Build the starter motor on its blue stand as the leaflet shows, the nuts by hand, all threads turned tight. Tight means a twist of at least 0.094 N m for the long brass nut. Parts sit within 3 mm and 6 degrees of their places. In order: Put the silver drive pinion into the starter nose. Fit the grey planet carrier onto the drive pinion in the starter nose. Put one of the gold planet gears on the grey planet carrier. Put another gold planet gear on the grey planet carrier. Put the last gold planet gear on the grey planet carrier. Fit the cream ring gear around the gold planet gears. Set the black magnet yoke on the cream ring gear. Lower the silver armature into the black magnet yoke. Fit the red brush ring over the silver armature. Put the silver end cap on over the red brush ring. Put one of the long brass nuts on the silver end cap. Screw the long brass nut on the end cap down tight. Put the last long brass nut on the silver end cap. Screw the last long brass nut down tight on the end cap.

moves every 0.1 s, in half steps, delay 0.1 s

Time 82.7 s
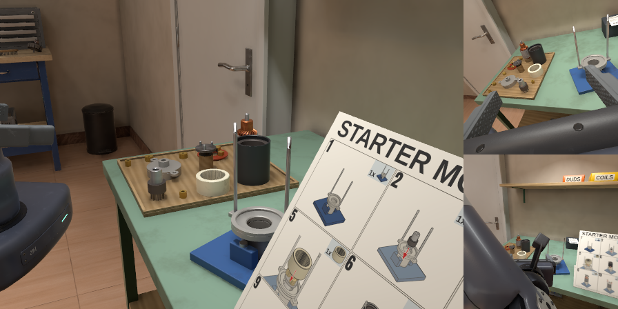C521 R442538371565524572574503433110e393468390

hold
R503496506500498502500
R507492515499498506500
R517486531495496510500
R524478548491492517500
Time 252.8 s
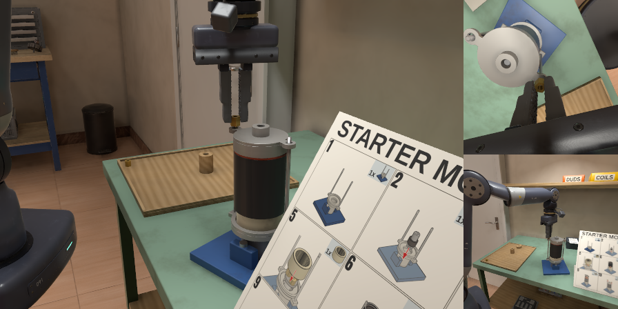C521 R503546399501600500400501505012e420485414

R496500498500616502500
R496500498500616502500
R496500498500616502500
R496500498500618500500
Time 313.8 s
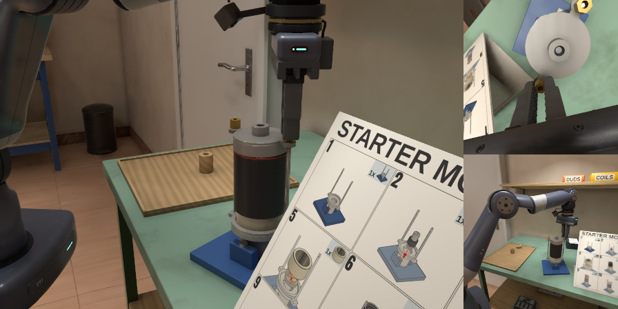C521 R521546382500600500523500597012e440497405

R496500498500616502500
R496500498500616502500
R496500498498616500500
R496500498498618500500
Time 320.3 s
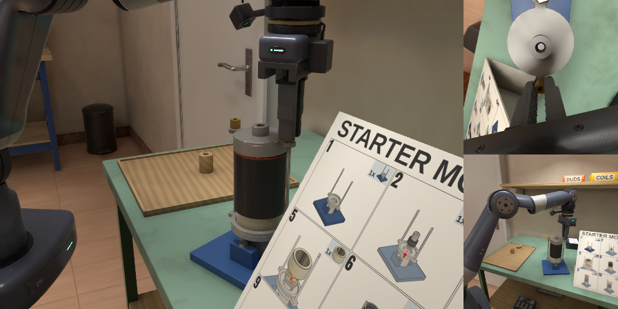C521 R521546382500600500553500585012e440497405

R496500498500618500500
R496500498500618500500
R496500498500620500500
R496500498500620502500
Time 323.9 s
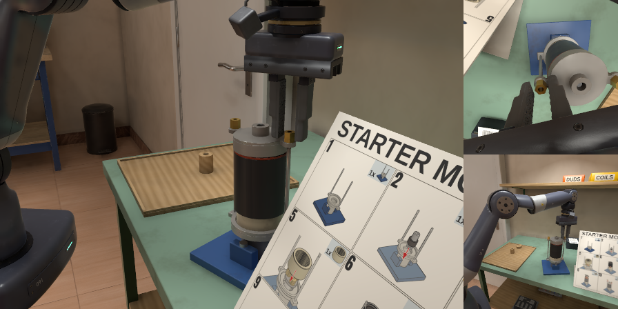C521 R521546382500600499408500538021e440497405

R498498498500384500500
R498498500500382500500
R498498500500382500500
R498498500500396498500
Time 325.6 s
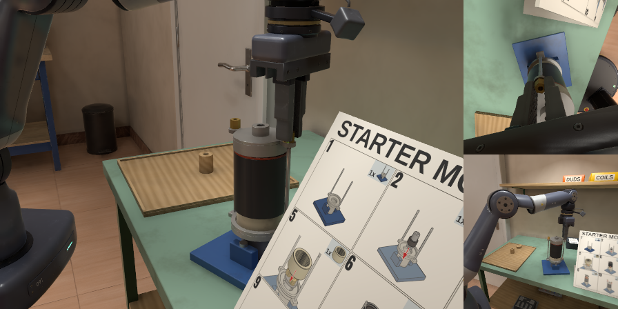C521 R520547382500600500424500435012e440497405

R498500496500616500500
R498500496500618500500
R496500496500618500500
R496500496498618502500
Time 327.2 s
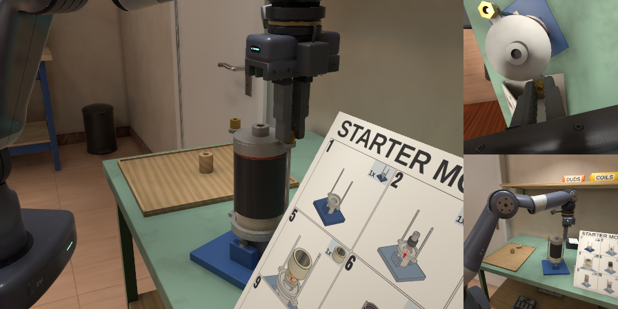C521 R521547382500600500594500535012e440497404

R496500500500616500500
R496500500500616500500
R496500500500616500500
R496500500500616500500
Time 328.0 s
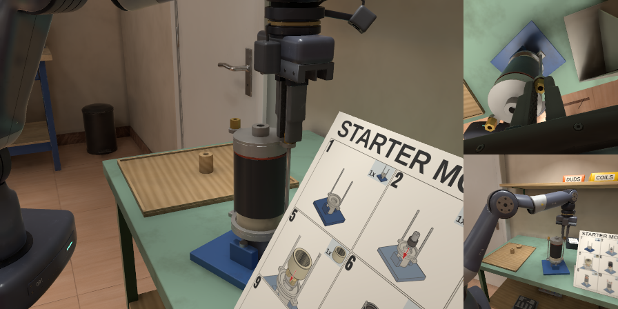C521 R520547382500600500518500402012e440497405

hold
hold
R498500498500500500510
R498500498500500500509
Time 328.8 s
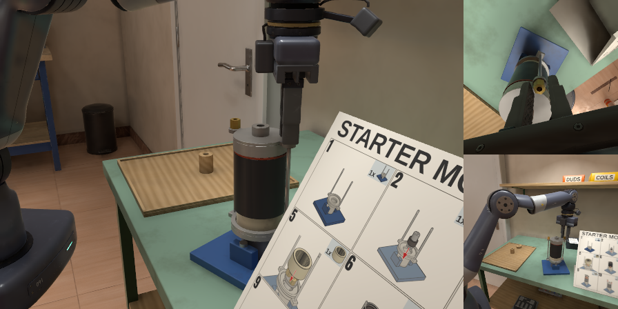C521 R520547382500600500500500400021e440497404

R498498500500422500500
R498498500500392500500
R498498500500386500500
R498498500500384500500
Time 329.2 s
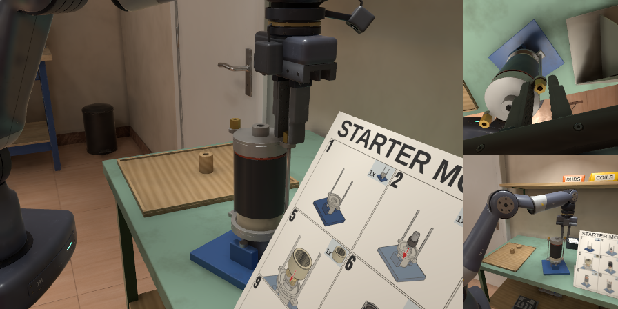C521 R520547382500600500565500424021e440497405

R498498500500384500500
R498498500500382500500
R498500500502382500500
R498500500502386500500
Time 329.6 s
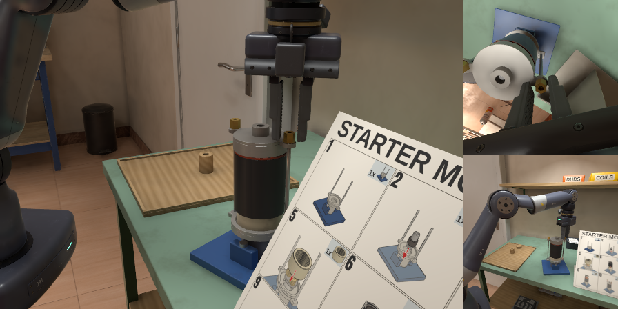C521 R520547382500600500600500500021e440497405

R498498498500384500500
R498498500500384500500
R498498500502384500500
R498498500502384500500
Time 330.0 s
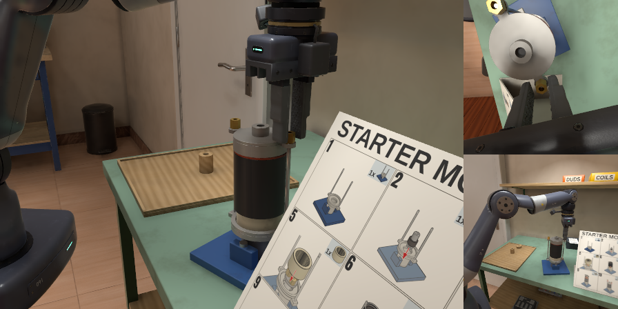C521 R520547382500600500572501569021e440497405

R498498500500384500500
R498498500500384498500
R498500500500384500500
R496500498500384500500
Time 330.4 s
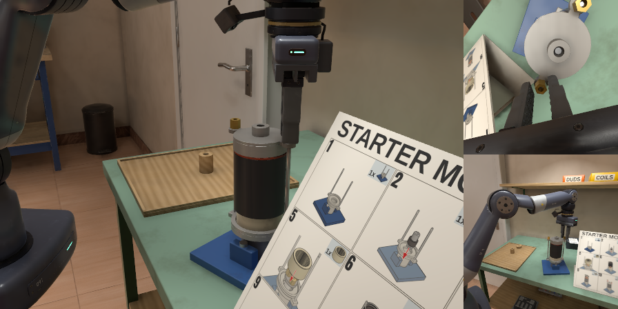C521 R520547382500600500493500600021e440497405

R498500500500384500500
R498498500502382500500
R498498500500384500500
R498498498500386500500
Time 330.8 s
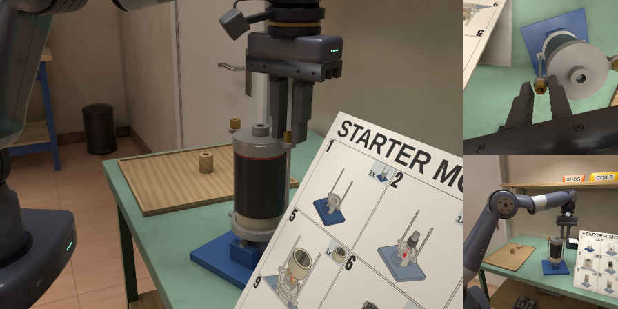C521 R520547382500600500419500559021e440497405

R498498500500384500500
R498500500500382500500
R498498500500384500500
R498498500502414500500
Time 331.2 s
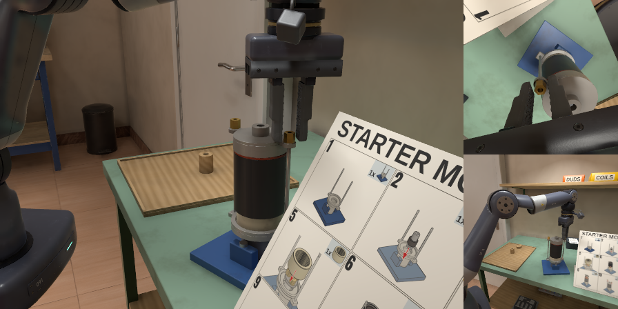C521 R520547382500600499406499466021e440497405

R498498500502460500479
hold
hold
hold
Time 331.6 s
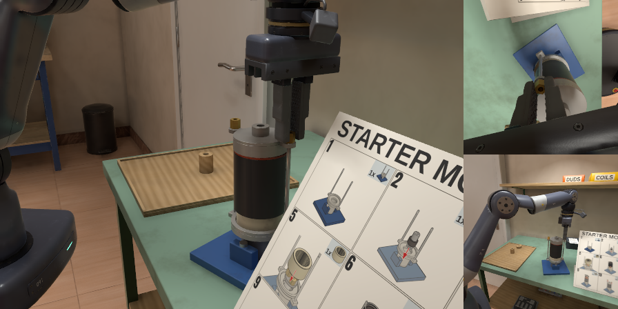C521 R521547382500600500414500450012e440497405

hold
R496498498498530500500
R496498498498576500500
R496498498500606500500
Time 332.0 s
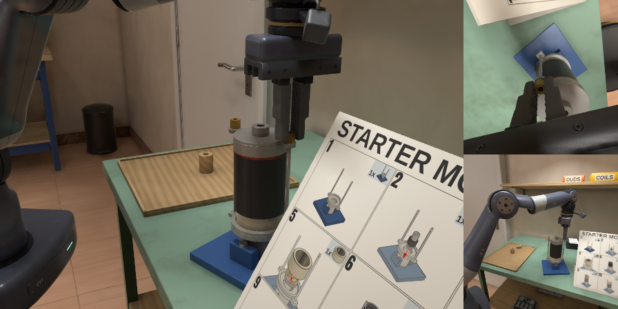C521 R521547382500600500406500465012e440497405

R496498498500616500500
R496500498498618500500
R496500498498616500500
R496500498500616500500
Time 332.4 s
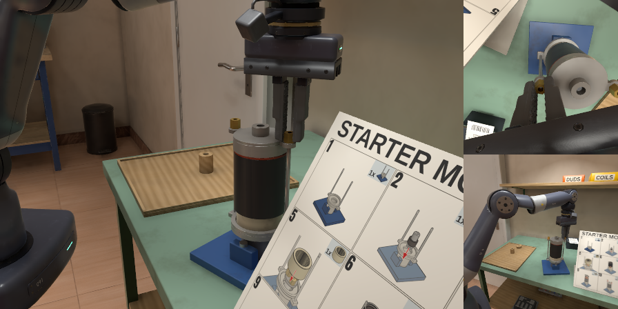C521 R521547382500600500412500547012e440497405

R496500498500616500500
R496500498500616502500
R496500498500616502500
R496500498500618500500
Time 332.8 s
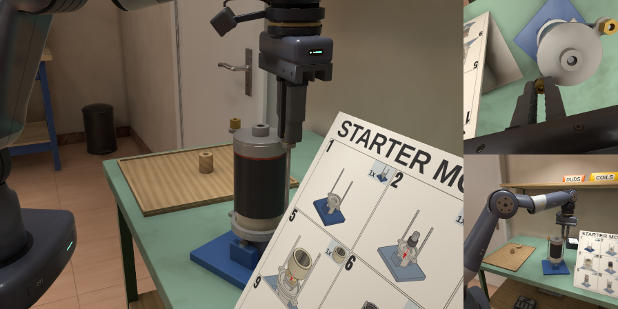C521 R521547382500600500479500598012e440497405

R496500498500616500500
R496500498500616502500
R496500498500616502500
R496500498500618500500
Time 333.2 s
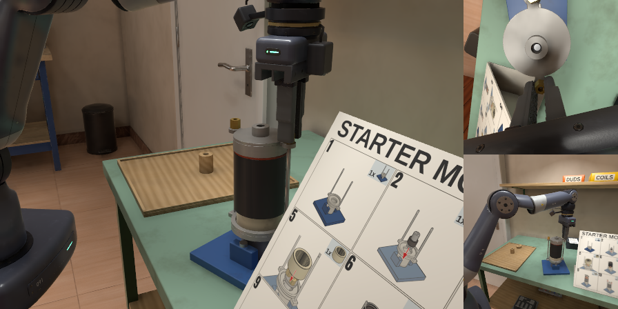C521 R521547382500600500560500580012e440497405

R496500498498616500500
R496500498498618500500
R496500498500616500500
R496500498500616500500
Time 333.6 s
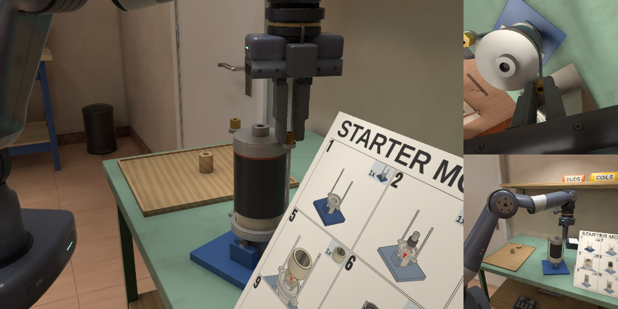C521 R521547382500600500600500506012e440497405

R496500498500616500500
R496500498500588502500
R496500498500542502500
hold
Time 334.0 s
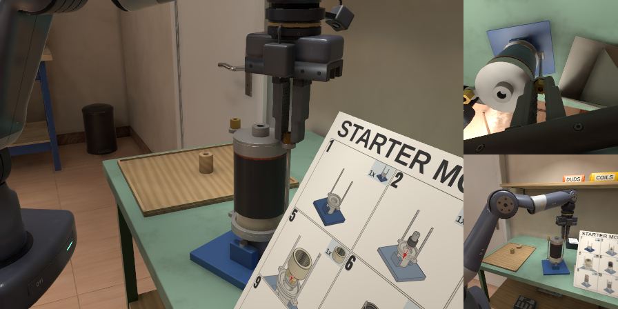C521 R521547382500600500581500441012e440497405

R496500498500502500500
hold
hold
R496500498500512500500
R496500498500528500500
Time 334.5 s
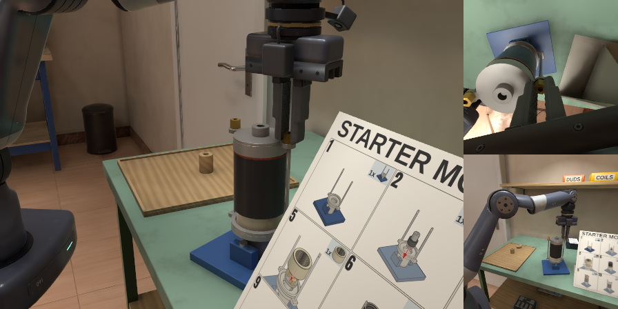C521 R521547382500600500579500439012e440497405

R496500498500538500500
R496500498500542500500
R496500498500542500500
R496500498500542502500
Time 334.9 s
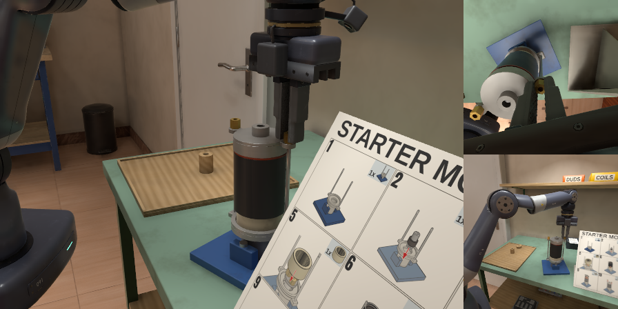C521 R521547382500600500556500417012e440496405

R496500498500544502500
R496500498500544500500
R496500498498542500500
R496500498498542500500
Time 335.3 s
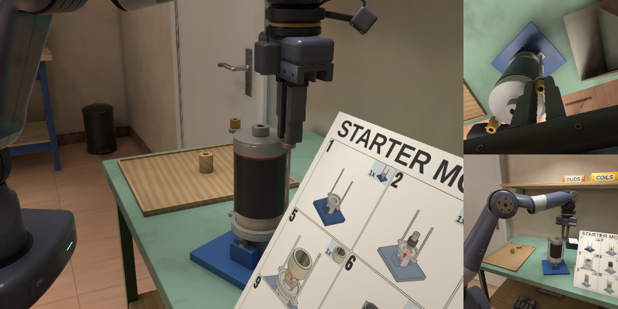C521 R521547382500600500529500404012e440496405

R496500498500536502500
R496500498500526502500
R496500498500518500500
R496500498500516500500
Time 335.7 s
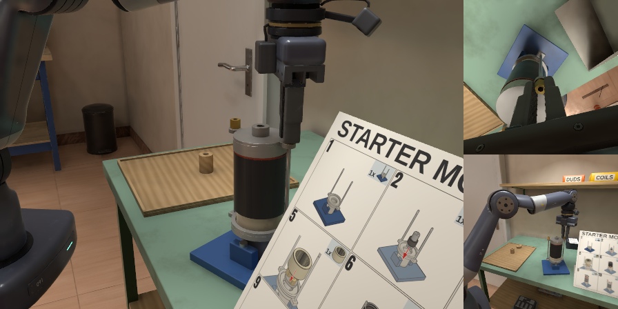C521 R521547382500600500511500401012e440497405

R496500498500516500500
R496500498500516500500
R498498500500500500500
hold
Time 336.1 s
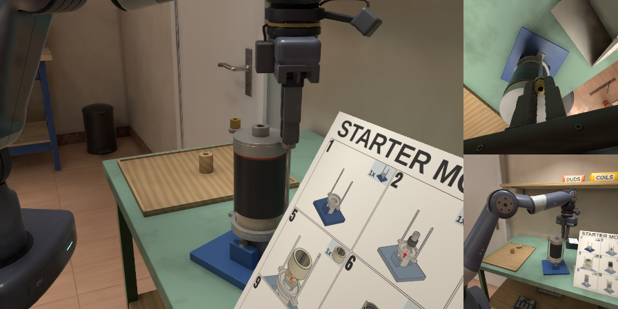C521 R521547382500600500501500400012e440496405

hold
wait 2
R498498498500502500500
R498498498500514500500
R498498498500524500500
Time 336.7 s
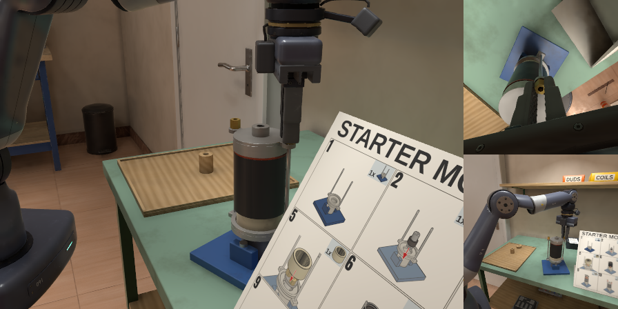C521 R521547382500600500500500400012e440497405

R498498500500520500500
hold
hold
R498498500500502498510
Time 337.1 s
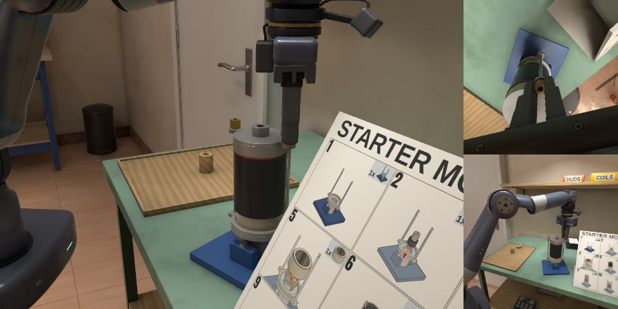C521 R521547382500600500492500400012e440497405

R498498500500502498509
hold
hold
hold
R498492498
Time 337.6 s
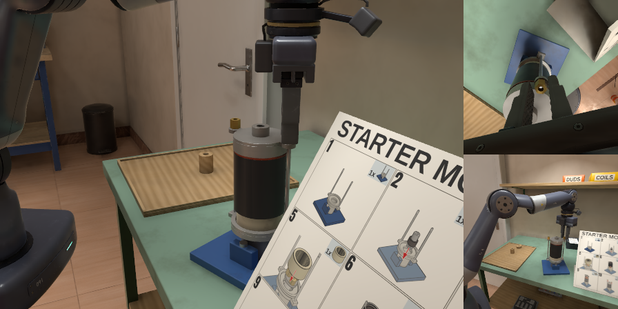C521 R521547382501600500492500400021e439496405

R496486500500498500500
R494480503500494500500
R492478505500488500500
R489480509500482500500
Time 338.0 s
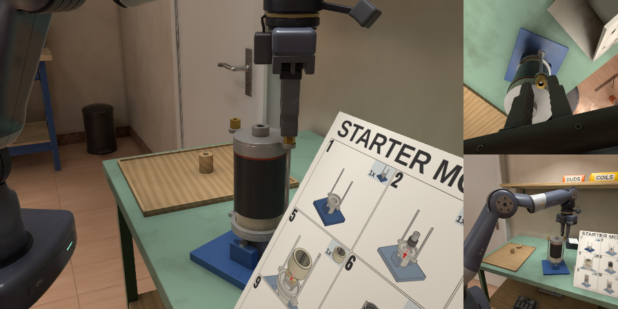C521 R520544382501600500495500400021e439496405

R485484513500476500500
R481490516500470500500
R479496516500466500500
R479500516500464500500
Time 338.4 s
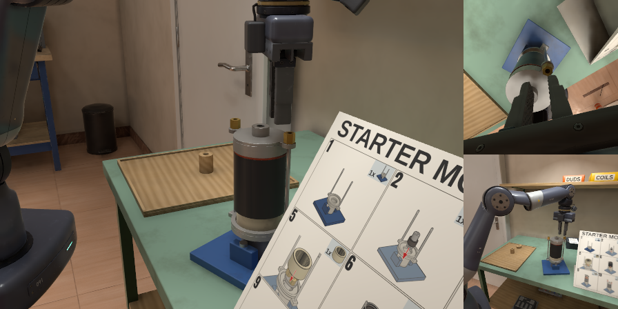C521 R517541386501600500518500402021e435493407

R479498516500466500500
R479498516500466500500
R479498518500466500500
R479498518500466500500
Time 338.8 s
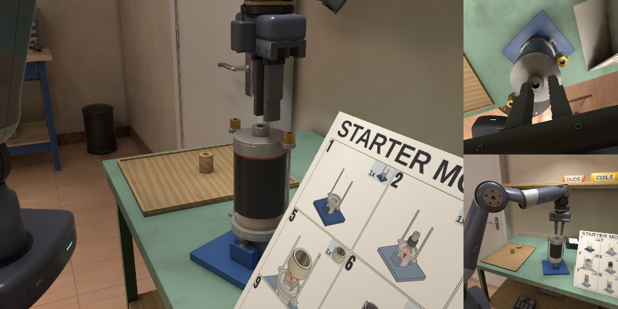C521 R513541389500600500540500408021e432491408

R479498518500464500500
R481498516500464500500
R481498516500466500500
R479498516500466500500
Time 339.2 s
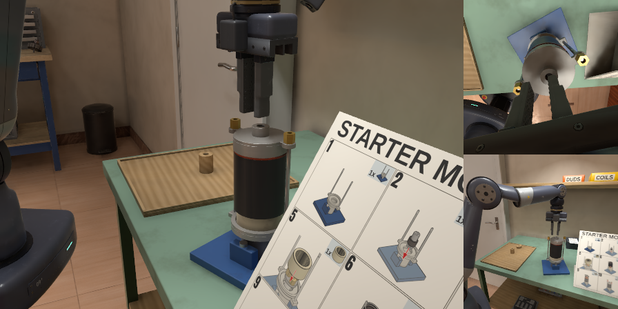C521 R509541393500600500563499422021e427488411

R479498516500466500500
R479498516500466500500
R481500516500468500500
R483506514500472500500
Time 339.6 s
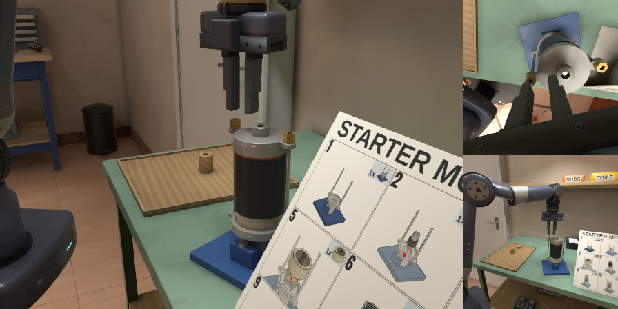C521 R505541396501600499581499441021e423486412

R487512511500478500500
R493518507502486500500
R496520502502494500500
R498516500500498500500
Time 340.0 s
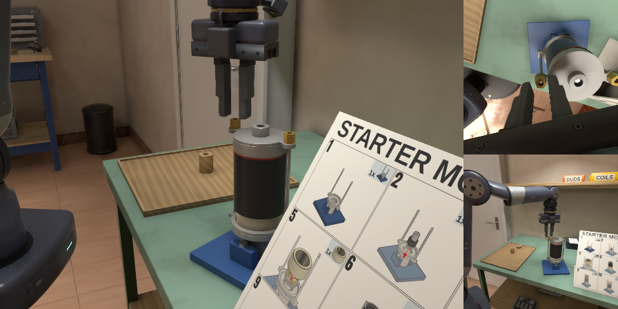C521 R503545398501600500588500453021e420485414

R498510500
hold
hold
hold
R498500498500500500479
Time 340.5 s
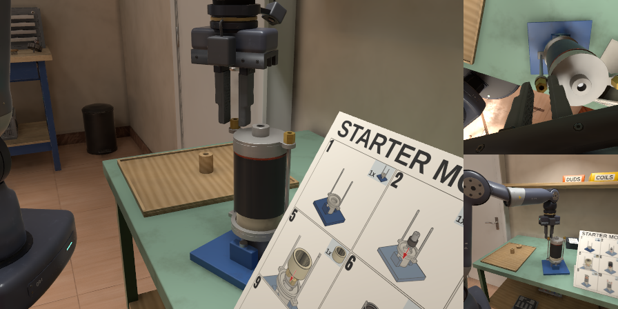C521 R503547398501600500589499454021e420485414

hold
hold
hold
R496498500500508500500
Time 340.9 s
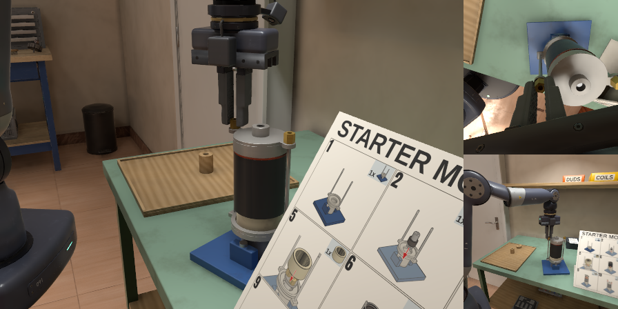C521 R503547398501600500589499454012e420485414

R498498500500520500500
R498498500500522502500
hold
R496498500500506500500
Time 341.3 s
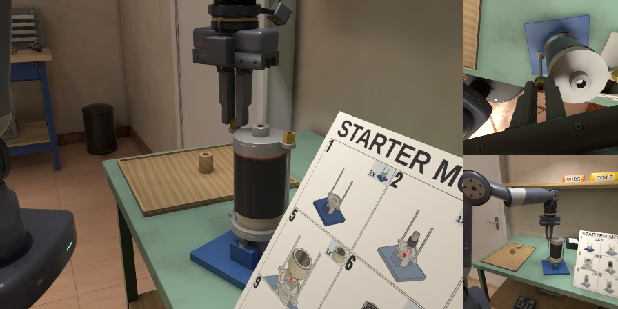C521 R503547398500600500583500444012e420485414

hold
hold
R498498500500500500500
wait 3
R498498500500500500510
R498498500500500500508
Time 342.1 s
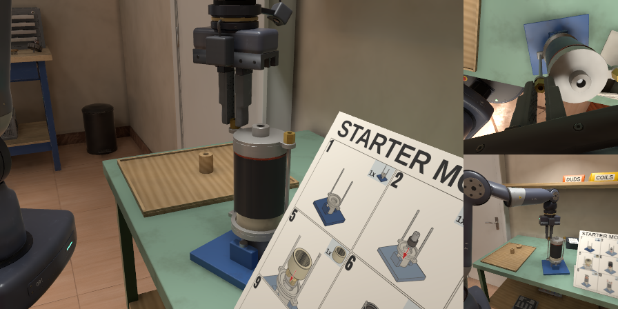C521 R503547398500600499583499444012e420485414

hold
hold
R498498498
R498492498
R498482500500502500500
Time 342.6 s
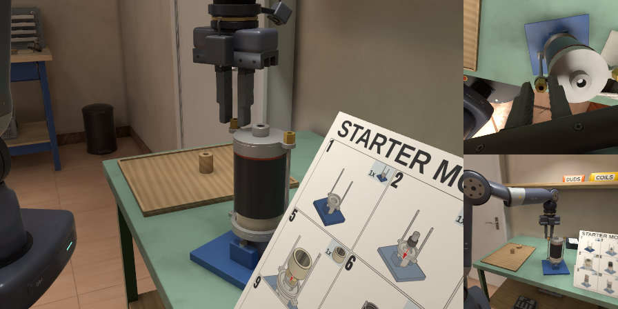C521 R503546398500600499583499444020e420485414

R496470500500502498500
R496462500499500494506
R492460501499500488500
R490462501496500480512
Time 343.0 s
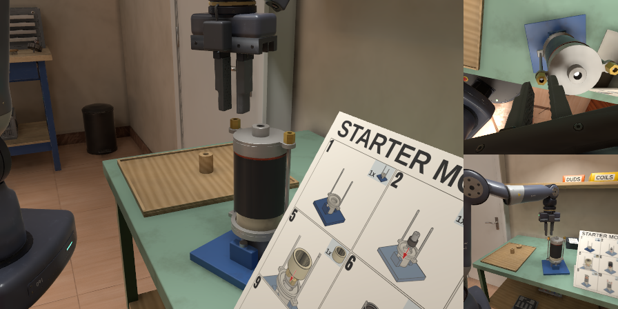C521 R502540399503600499582497443026e417484414

R486468501496500472500
R482472502495500468508
R482474502493500466500
R482474504493500466509
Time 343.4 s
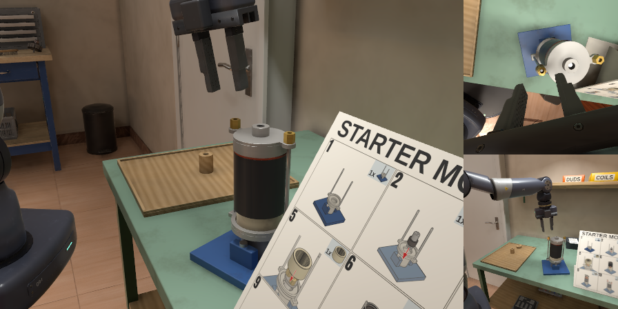C521 R500534399521598496580480443043e405481416

R482474504493500466500
R484474501495500466506
R486476501495500470500
R488482501496500476503
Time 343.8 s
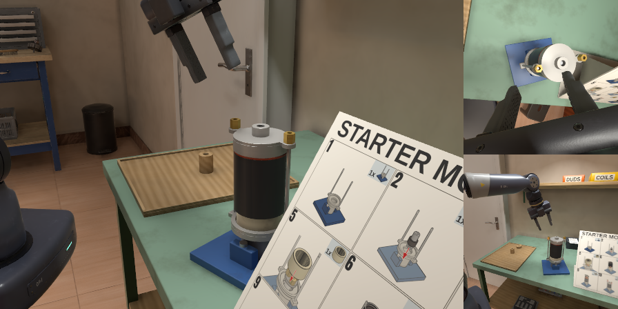C521 R496528400545589492572458445057e387479420

R492488501497500484500
R496492500497500492500
R498496500500500496500
hold
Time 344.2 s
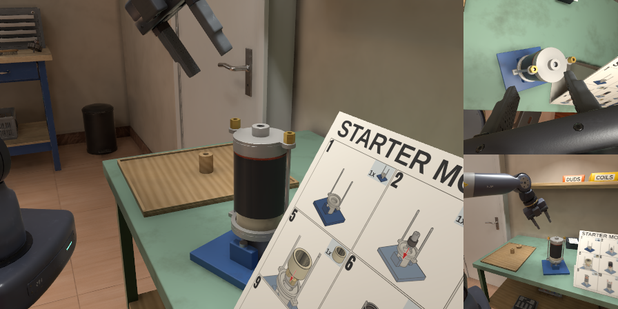C521 R494525400556582489566448446060e379479421

hold
hold
hold
hold
